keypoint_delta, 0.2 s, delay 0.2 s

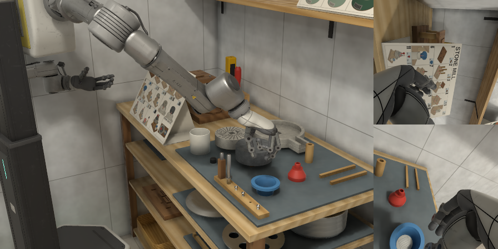R 200 570 1161, 0 100 2, 99 1 -16, 20, tips 16 33 134, 25 69 135, 7 69 136, -11 44 71. L -390 485 1817, 70 -49 -52, -71 -53 -46, 104, tips 9 10 133, 25 -112 135, 6 -113 135, -11 -113 131. Base. Camera 1520, -1 37 93, 100 3 0

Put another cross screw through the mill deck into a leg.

R485552418498501503503501488t500500500i501500500m500500499r500500500 L500500500500500500500500500t500500500i500500500m500500500 B500500500
